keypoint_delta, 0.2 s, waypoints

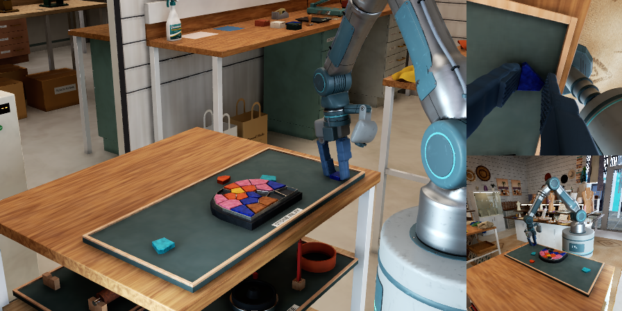R 284 606 1454, 14 98 -16, 70 -21 -68, 31. Base. Camera 1516, 0 35 93, 100 1 0

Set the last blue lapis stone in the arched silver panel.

R499477499506497495491502508
